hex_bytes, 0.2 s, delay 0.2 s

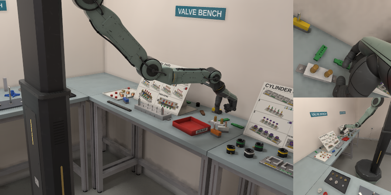R 436 583 1535, 0 100 0, 89 1 46, 12, tips 22 34 129, 23 79 131, 8 52 90, -13 49 80. Base. Camera 666, 1 31 95, 100 -3 0

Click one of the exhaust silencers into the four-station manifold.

80982082F80281C814E57800800800800800800800800800800800800800800800
